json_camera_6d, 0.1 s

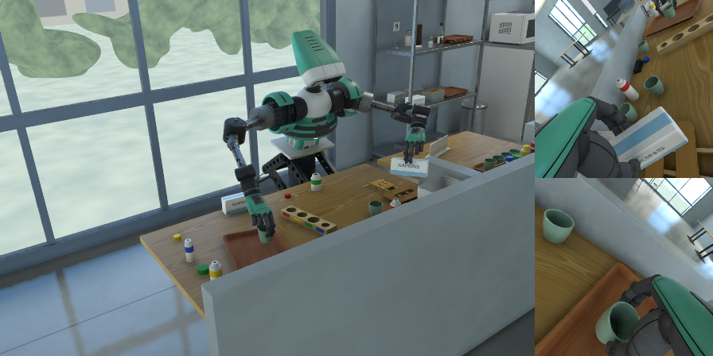R -6 189 1713, 9 94 33, 42 26 -87, 46, tips 15 15 124, 23 76 125, 6 76 125, -11 42 56, -22 42 51. L 596 -78 2011, 0 97 25, 44 -22 87, 38, tips 15 -20 124, 24 -73 125, 6 -73 125, -10 -43 56, -22 -42 51. Base. Camera 913, -6 -92 -39
{"right": {"position": [-0.006, 0.189, 1.713], "rotation": [0.903, -0.212, 0.374, 0.422, 0.263, -0.868], "gripper": 0.046, "thumb": [0.015, 0.015, 0.124], "index": [0.023, 0.076, 0.125], "middle": [0.006, 0.076, 0.125], "ring": [-0.011, 0.042, 0.056], "little": [-0.022, 0.042, 0.051]}, "left": {"position": [0.596, -0.078, 2.011], "rotation": [-0.900, -0.106, 0.423, 0.436, -0.221, 0.872], "gripper": 0.038, "thumb": [0.015, -0.020, 0.124], "index": [0.024, -0.073, 0.125], "middle": [0.006, -0.073, 0.125], "ring": [-0.010, -0.043, 0.056], "little": [-0.022, -0.042, 0.051]}, "base": [0.000, 0.000, 0.000]}

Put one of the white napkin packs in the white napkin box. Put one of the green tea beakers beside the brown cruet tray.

{"right": {"position": [-0.006, 0.188, 1.713], "rotation": [0.903, -0.212, 0.374, 0.422, 0.263, -0.868], "gripper": 0.031, "thumb": [0.016, 0.030, 0.122], "index": [0.023, 0.069, 0.124], "middle": [0.006, 0.069, 0.123], "ring": [-0.011, 0.043, 0.056], "little": [-0.022, 0.042, 0.051]}, "left": {"position": [0.614, -0.077, 1.992], "rotation": [-0.956, -0.042, 0.290, 0.292, -0.217, 0.931], "gripper": 0.023, "thumb": [0.016, -0.034, 0.121], "index": [0.023, -0.066, 0.124], "middle": [0.006, -0.066, 0.123], "ring": [-0.010, -0.043, 0.056], "little": [-0.022, -0.042, 0.051]}, "base": [0.000, 0.000, 0.000]}
